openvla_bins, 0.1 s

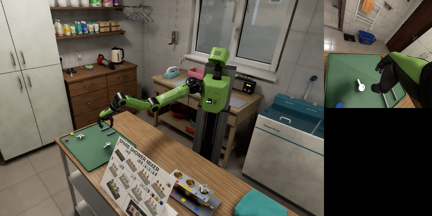R -369 120 1400, -3 88 47, -100 -2 -3, 42, tips 15 18 124, 24 76 125, 6 76 125, -10 40 66. Base. Camera 1775, 3 -88 -47

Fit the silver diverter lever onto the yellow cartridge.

128 137 132 128 129 129 112 128 128 128 128 128 128 128 128 128 128 128 128 128 128 128
